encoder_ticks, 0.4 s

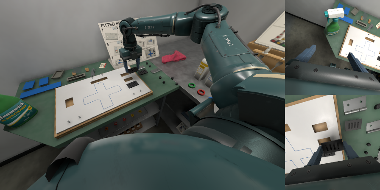R joints 106 37 -112 76 -74 82 -145, 552 -245 85, -1 0 -100, 1 -100 0, 65. L joints 140 68 -99 120 -80 99 -122, 396 302 309, 46 7 -88, 14 -99 -1, 105. Torso joints 305. Base. Head -31 49. Camera 96 -40 418, 56 -34 -76, -52 -86 0
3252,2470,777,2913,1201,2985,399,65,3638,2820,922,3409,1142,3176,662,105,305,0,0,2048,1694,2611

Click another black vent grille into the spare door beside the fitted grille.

3207,2386,787,2827,1199,2964,408,52,3637,2821,922,3409,1142,3176,661,105,306,0,0,2048,1694,2611
